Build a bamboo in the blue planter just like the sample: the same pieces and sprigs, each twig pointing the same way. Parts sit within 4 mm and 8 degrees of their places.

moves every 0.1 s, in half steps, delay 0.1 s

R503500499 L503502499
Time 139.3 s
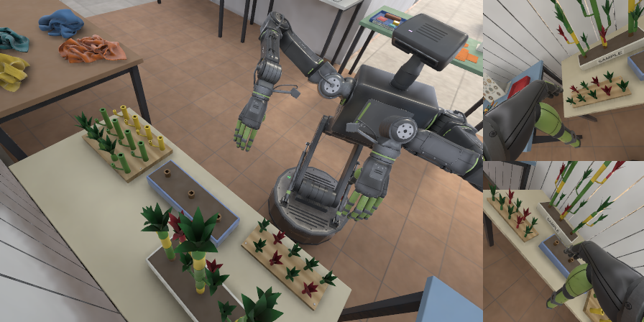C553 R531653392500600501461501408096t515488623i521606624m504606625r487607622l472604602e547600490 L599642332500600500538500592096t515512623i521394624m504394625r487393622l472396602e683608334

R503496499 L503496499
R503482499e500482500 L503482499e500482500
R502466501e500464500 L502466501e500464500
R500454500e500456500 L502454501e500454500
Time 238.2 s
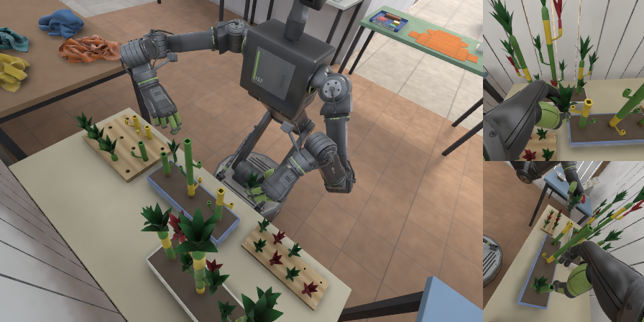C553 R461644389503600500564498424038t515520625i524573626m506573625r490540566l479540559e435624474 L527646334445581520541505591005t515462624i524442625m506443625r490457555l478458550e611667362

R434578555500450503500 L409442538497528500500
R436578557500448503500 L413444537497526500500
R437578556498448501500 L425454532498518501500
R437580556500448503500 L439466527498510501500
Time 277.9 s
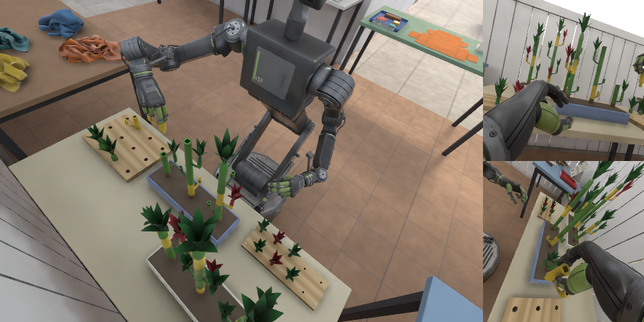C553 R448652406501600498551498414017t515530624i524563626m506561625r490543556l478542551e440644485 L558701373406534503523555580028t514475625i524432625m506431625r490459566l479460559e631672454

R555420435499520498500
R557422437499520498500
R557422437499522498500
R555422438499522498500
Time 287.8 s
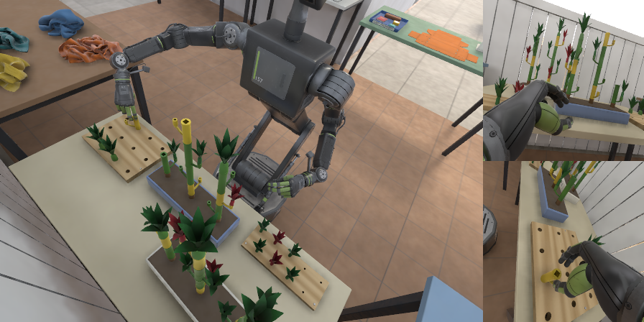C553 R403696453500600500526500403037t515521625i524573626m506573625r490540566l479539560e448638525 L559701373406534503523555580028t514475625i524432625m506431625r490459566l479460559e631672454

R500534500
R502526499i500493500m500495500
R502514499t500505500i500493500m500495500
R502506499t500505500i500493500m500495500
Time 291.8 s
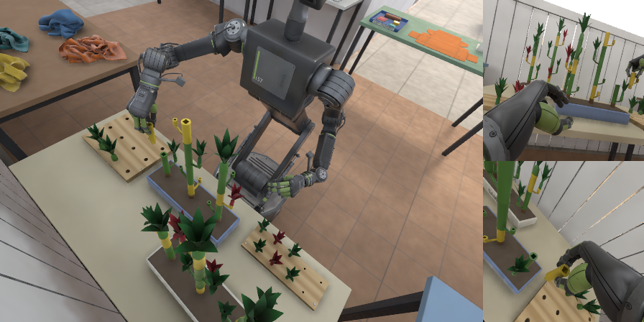C553 R442655394499600497459497409017t515528625i524561626m506560625r490542556l478542551e440643484 L558701373406534503523555580028t514475625i524432625m506431625r490459566l479460559e631672454

R539472447500512500500
R523496468500506500500
R510514484
R503516495
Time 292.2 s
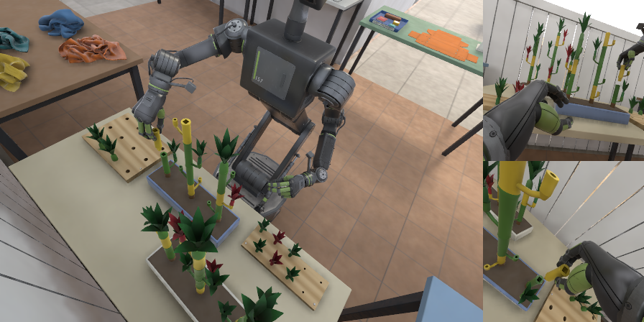C553 R449649383499600497450497414017t515528625i524561626m506560625r490542556l478542551e442641467 L559701373406534503523555580028t514475625i524432625m506431625r490459566l479460559e631672454

hold
hold
hold
hold
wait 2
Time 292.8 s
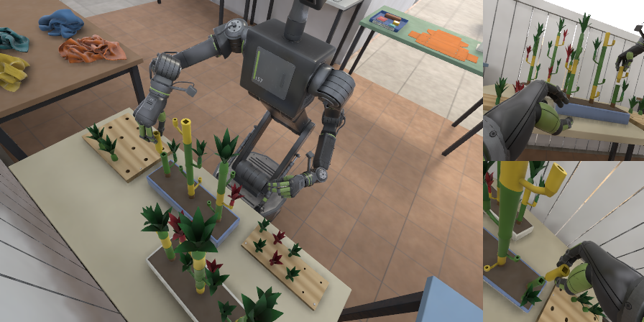C553 R450651382499600497450497414017t515528625i524561626m506560625r490542556l478542551e442642467 L559701373406534503523555580028t514475625i524432625m506431625r490459566l479460559e631672454

R500502503
hold
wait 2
R508508501503502500500
R517514504
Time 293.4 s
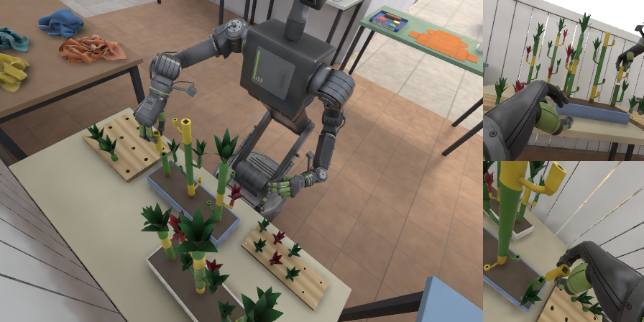C553 R450651382499600497450497414017t515528625i524561626m506560625r490542556l478542551e442643468 L559701373406534503523555580028t514475625i524432625m506431625r490459566l479460559e631672454

R514514504
R505514503
R500514500
R500514500
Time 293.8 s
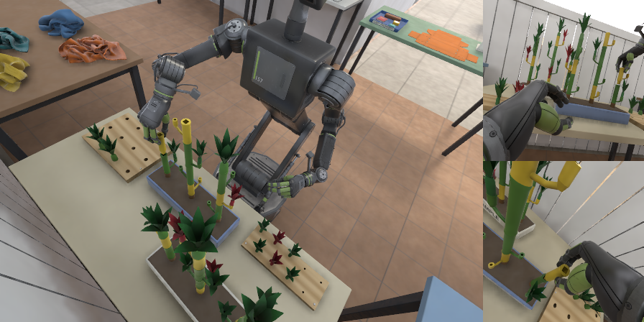C553 R452654383499600498449497414017t515528625i524561626m506560625r490542556l478542551e443644468 L559701373406534503523555580028t514475625i524432625m506431625r490459566l479460559e631672454

R500514500
R500512500
R500508500t503513496i498491497r500501500
hold
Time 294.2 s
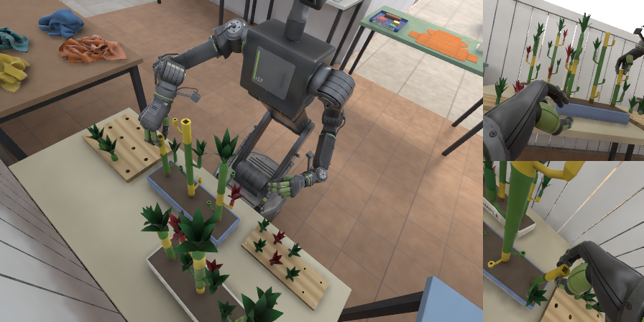C553 R452656383499600498449497414017t515528625i524561626m506560625r490542556l478542551e443645469 L559701373406534503523555580028t514475625i524432625m506431625r490459566l479460559e631672454

hold
hold
hold
R500508500500498500500
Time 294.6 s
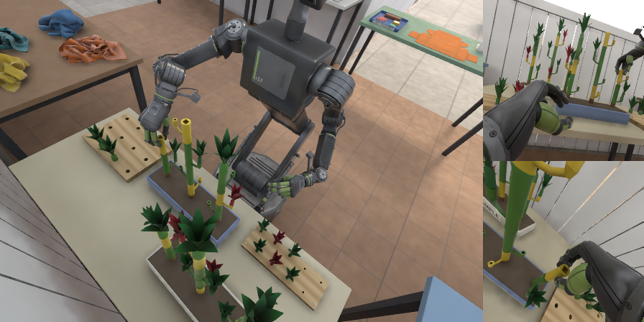C553 R452657383499600498449497414017t515528624i524561626m506560625r490543556l478542551e443645469 L559701373406534503523555580028t514475625i524432625m506431625r490459566l479460559e631672454

R500514500500496500500
R500516500
R502516499502498499500t501510498i499494498m500497499
Rt500503500i500498500m500499500
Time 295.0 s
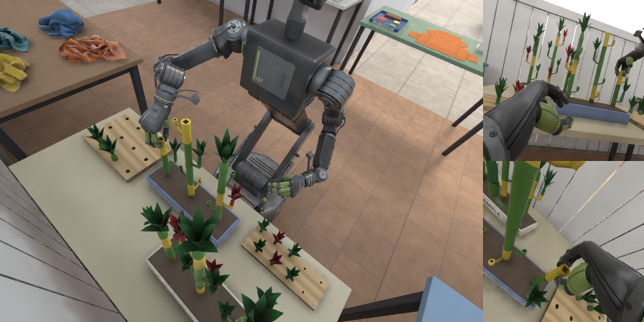C553 R452659383499600498450498413017t515528624i524561626m506560625r490543556l478542551e443646470 L559701373406534503523555580028t514475625i524432625m506431625r490459566l479460559e631672454

Rt500499500i500501500m500501500
Rt500497500i500503500m500503500
Rt500495500i500505500m500505500
Rt500490500i500513499m500513500r500498503l500499503
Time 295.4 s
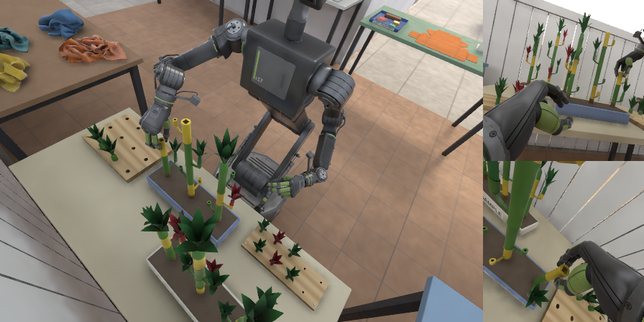C553 R452660383499600499451498413022t515526625i524564626m506562625r490543556l478542551e444647470 L559701373406534503523555580028t514475625i524432625m506431625r490459566l479460559e631672454

Rt500495500i499510499m500511500r500497504
Rt500498500i499506499m500507500r500498507l501498506
Ri499500500l500499503
Ri500499500r500500504
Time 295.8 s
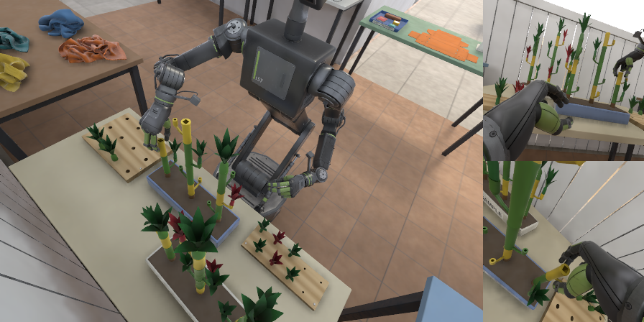C553 R452660383499600498451498413039t515520625i524574625m506573625r490540562l478540555e444647470 L559701373406534503523555580028t514475625i524432625m506431625r490459566l479460559e631672454

Rr500500502l500500502
Rr500500502
R500500500r500500502
R500484500l501500502
R500466500
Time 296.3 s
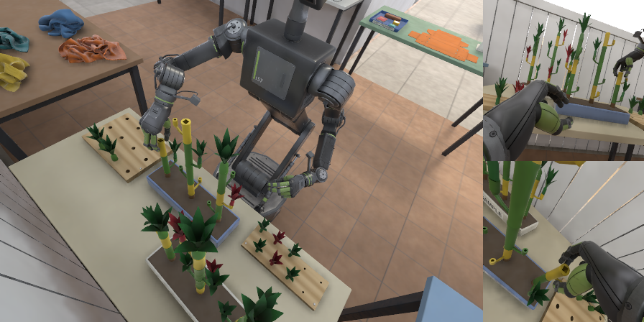C553 R452659383499600499451498413038t515520625i524573625m506573625r490540566l478539558e444647470 L559701373406534503523555580028t514475625i524432625m506431625r490459566l479460559e631672454

R500450500
R495446504500502500500
R476468521496514495500
R451498538494528490500
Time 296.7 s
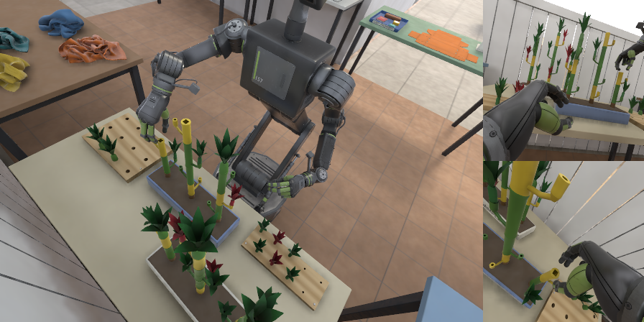C553 R452650383499600498450498413038t515520625i524573625m506573625r490540566l479539559e442642467 L559701373406534503523555580028t514475625i524432625m506431625r490459566l479460559e631672454

R434534553489542483500
R427564559485552482500e502534595
R425576563483558483500
R426576565480560486500
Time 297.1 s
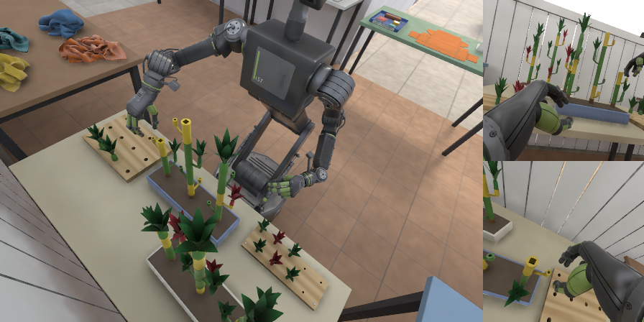C553 R439656393508599489427498432038t515520625i524573625m506573625r490540566l479539559e441646481 L559701373406534503523555580028t514475625i524432625m506431625r490459566l479460559e631672454

R429576562478558487500
R431576561478558490500
R429576562476560494500
R431576564476558497500
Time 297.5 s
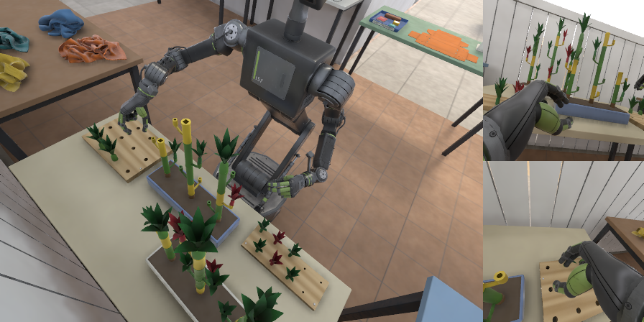C553 R422674408507594466403499477038t515520625i524573625m506573625r490540566l479539559e447653501 L559701373406534503523555580028t514475625i524432625m506431625r490459566l479460559e631672454

R432576562475558498500
R434578561474560501500e541530539
R435578560475560505500
R436576557477558507500
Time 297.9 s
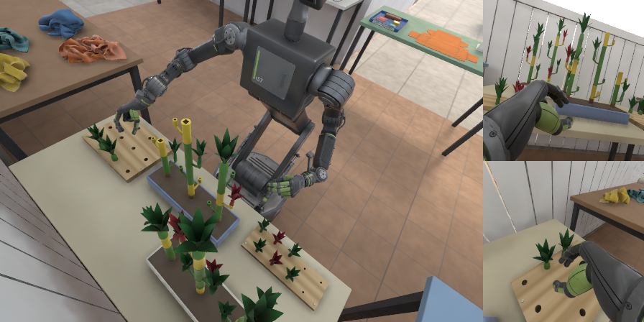C553 R406690421488585448402499521038t515520625i524573625m506573625r490540566l479539559e455659514 L559701373406534503523555580028t514475625i524432625m506431625r490459566l479460559e631672454

R436578551478558508500
R435576541481554511500e540552469
R442564515486540509500e523540452
R449548486492524506500e508526438
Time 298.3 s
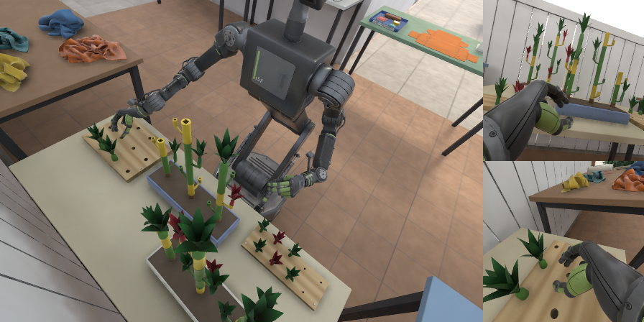C553 R390705432461575446418500558038t515520625i524573625m506573625r490540566l479539559e465670512 L559701373406534503523555580028t514475625i524432625m506431625r490459566l479460559e631672454

R462532474495512504500
R478518474
R490508482
hold
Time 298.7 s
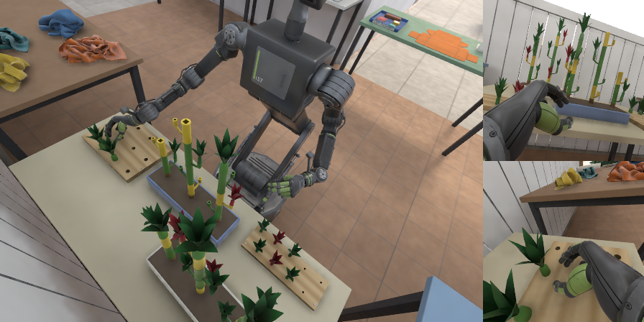C553 R383711428456572446423500564038t515520625i524573625m506573625r490540566l479539559e466673502 L558701373406534503523555580028t514475625i524432625m506431625r490459566l479460559e631672454

hold
hold
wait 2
R488504489
R474510478
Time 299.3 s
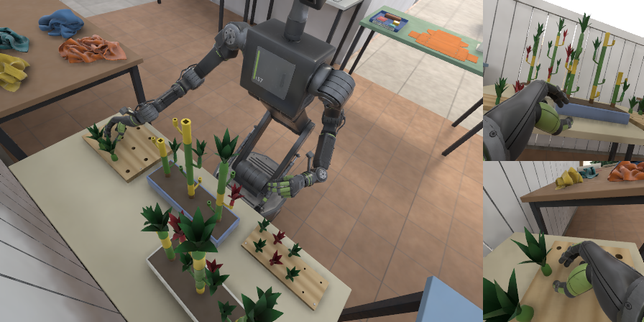C553 R383711427456572447423500564038t515520625i524573625m506573625r490540566l479539559e465674500 L559701373406534503523555580028t514475625i524432625m506431625r490459566l479460559e631672454

R468512472
R471512469t500506500i500495500m500495500
R477510472
R483510480t500506500m500495500
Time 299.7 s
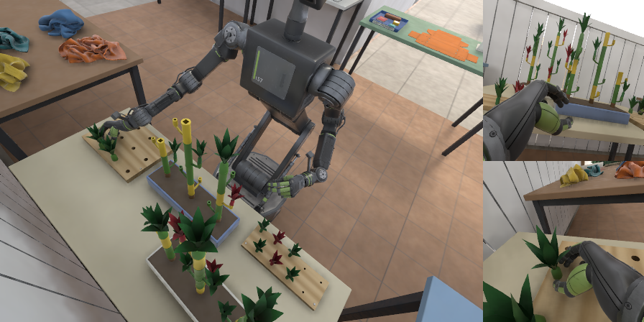C553 R376713422456572447423500564036t515521625i524572625m506572625r490540566l479539559e463673492 L559701373406534503523555580028t514475625i524432625m506431625r490459566l479460559e631672454

R491506489t500505500i500495500m500495500
Rt500505500m500495500
Rt500505500i500495500m500495500
Rt500505500i500495500m500495500
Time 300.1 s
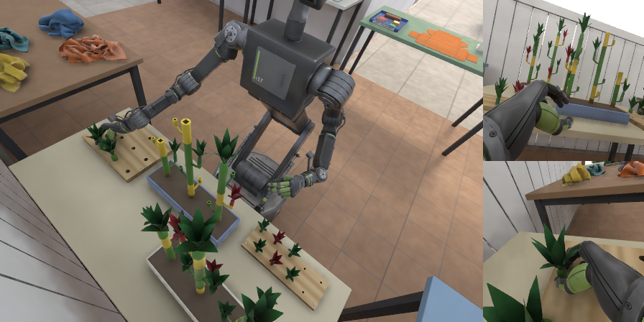C553 R374714419455572447423500564022t515528625i524565625m507565625r490540566l479539559e462673488 L559701373406534503523555580028t514475625i524432625m506431625r490459566l479460559e631672454

Rt500500499i500495500m499500500
Ri500495500
Rt500506499i500499500m500497499
Rt500512498i499499499m500495499r500500498l500500499
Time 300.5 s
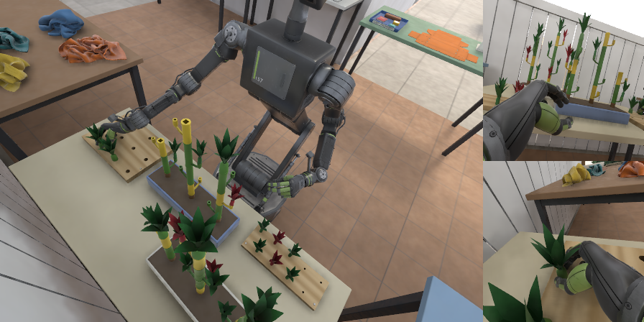C553 R374714419455572447423500564020t515528624i524560626m506565626r490540566l479539559e462673488 L559701373406534503523555580028t514475625i524432625m506431625r490459566l479460559e631672454

Rt501516497i499497499m500493498r500500497l500500497
R500500500t501514496i499495498m499492497
R500488500i499494498r500500497
R499472498t500510497m499493497r500500497l501501498
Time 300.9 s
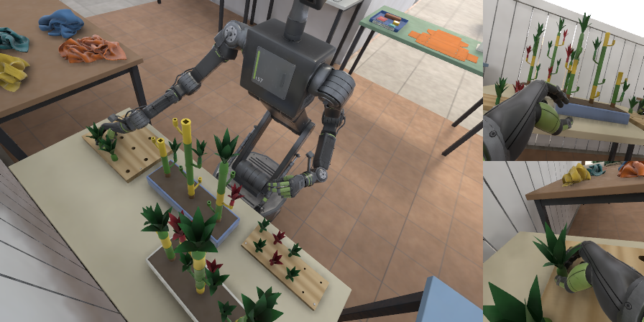C553 R374713419456572447423500564017t515532625i524562626m506565626r490540563l479539557e462673488 L559701373406534503523555580028t514475625i524432625m506431625r490459566l479460559e631672454

R499466498t500509498i499496499m500494498l501501498e488490510
R500470500r500500497l501501498
R498482501l500500498
Rr500501497l500500498
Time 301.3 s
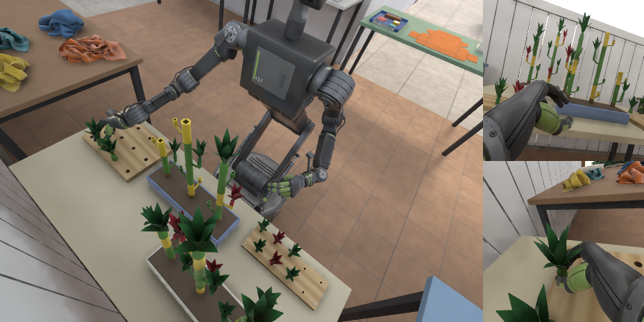C553 R374707419455572447423500564017t515531625i523562625m506564626r490540560l479540554e461671490 L559701373406534503523555580028t514475625i524432625m506431625r490459566l479460559e631672454

hold
hold
R511486509r500501499l500501499
R522468520
